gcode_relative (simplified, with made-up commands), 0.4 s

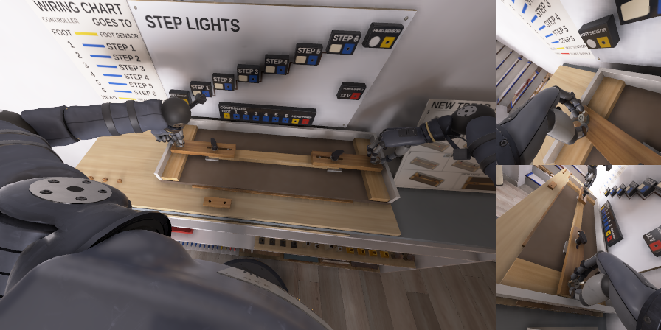R 635 -205 966, 0 0 -100, -9 100 0, 14, tips 15 31 125, 24 59 126, 6 61 126, -10 40 66, -22 39 59. L 397 457 965, 0 0 -100, -17 -99 0, 23, tips 15 -27 124, 24 -67 125, 6 -63 125, -10 -40 66, -22 -39 60. Base. Head 26 56. Camera 112 31 1469, 50 25 -83, 44 -90 0

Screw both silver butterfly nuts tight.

T1 G91 G1 X2.0 Y-0.1 Z-1.4 A0.0 B0.0 C0.0 S0.0
T1 M100 (thumb) 0.1 6.3 -1.7
T1 M100 (index) -0.3 -4.1 -1.4
T1 M100 (middle) 0.2 -2.5 -1.4
T2 G91 G1 X0.5 Y0.5 Z-1.6 A0.0 B0.0 C0.0 S12.3
T2 M100 (thumb) 0.1 -4.4 0.1
T2 M100 (index) 0.0 3.7 0.0
T2 M100 (middle) 0.8 5.7 0.0
